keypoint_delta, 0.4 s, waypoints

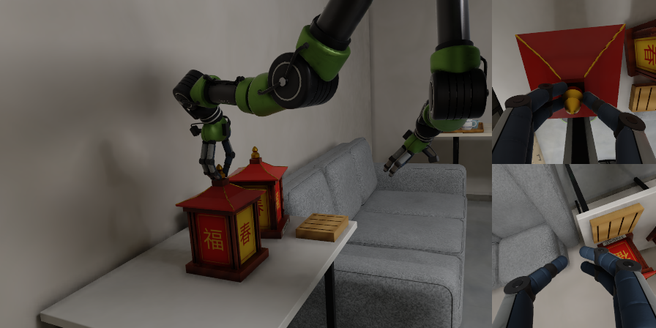R 448 321 1330, -57 76 31, -62 -15 -77, 16, tips 0 -17 145, 12 16 147, -12 16 147. L -90 236 1099, -1 100 -1, 63 1 78, 19, tips 0 18 145, 12 -17 147, -12 -17 147. Base. Camera 1299, -2 19 98, 100 8 0

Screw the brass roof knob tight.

R500500500497500497503501504t500500500i500500500m500500500 L501500500502500470502500530t500494498i500504499m500504499 B500500500
